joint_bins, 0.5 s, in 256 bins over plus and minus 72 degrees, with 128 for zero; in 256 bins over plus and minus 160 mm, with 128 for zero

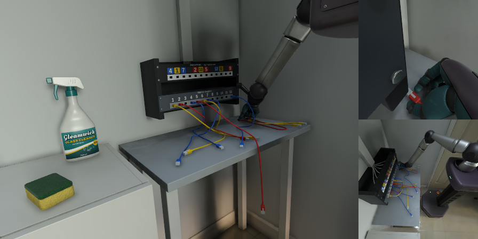R joints 46 96 30 68 20 -35 2, 646 -279 794, 54 16 -83, 27 -96 0, 9, tips 17 30 125, 16 64 125, 6 43 74, -10 40 66, -21 39 60. Torso joints 871. Base. Camera -43 588 1031, 82 -53 -20, -56 -83 -8

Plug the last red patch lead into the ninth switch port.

128 128 128 128 128 128 128 0 129 132 127 129 124 127 128 128 128 128 128 128 128 128 128 128 128 128 128
